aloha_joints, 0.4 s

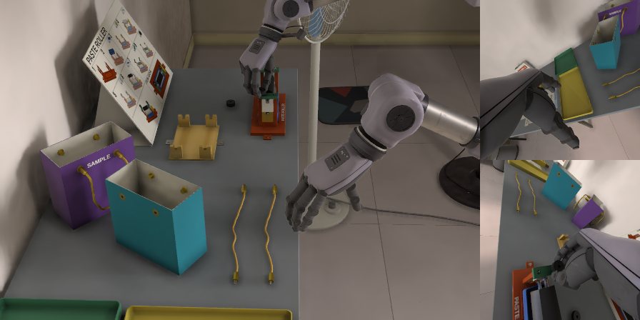R joints -20 39 102 59 -50 -38, 355 -404 128, -2 0 -100, 81 59 -2, 17, tips 14 31 124, 22 64 125, 5 61 125, -11 40 59, -27 38 54. L joints -12 18 131 12 -81 12, 400 320 287, 0 0 -100, -100 0 0, 96, tips 15 12 123, 26 -105 124, 5 -106 125, -16 -106 122, -40 -102 103. Torso joints 663. Base. Camera 697 1204 1041, -14 -81 -57, -98 19 -3
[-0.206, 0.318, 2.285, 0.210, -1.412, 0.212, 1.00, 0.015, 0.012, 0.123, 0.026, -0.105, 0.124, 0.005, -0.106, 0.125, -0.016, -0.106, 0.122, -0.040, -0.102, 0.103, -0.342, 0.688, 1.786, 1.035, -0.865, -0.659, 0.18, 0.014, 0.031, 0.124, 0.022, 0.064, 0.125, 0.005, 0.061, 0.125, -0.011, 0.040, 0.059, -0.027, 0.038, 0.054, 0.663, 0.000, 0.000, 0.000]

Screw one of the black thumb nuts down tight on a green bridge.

[-0.205, 0.316, 2.284, 0.208, -1.412, 0.210, 1.00, 0.015, 0.012, 0.123, 0.026, -0.105, 0.124, 0.005, -0.106, 0.125, -0.016, -0.106, 0.122, -0.040, -0.102, 0.103, -0.406, 0.405, 1.847, 0.124, -0.818, 0.415, 0.02, 0.020, 0.068, 0.105, 0.020, 0.041, 0.116, 0.005, 0.043, 0.116, -0.011, 0.041, 0.056, -0.027, 0.039, 0.052, 0.663, 0.000, 0.000, 0.000]
